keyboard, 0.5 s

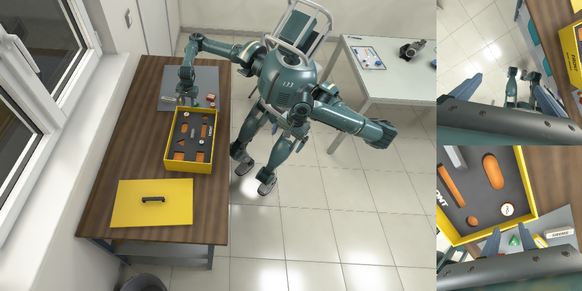R -125 975 958, 0 100 0, -98 0 21, 38. L 306 784 582, 0 100 0, -71 0 71, 110. Base. Camera 1107, 3 82 57, 100 -4 0

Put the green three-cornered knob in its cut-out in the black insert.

R> d27 f32 w83 q16 j1 z14
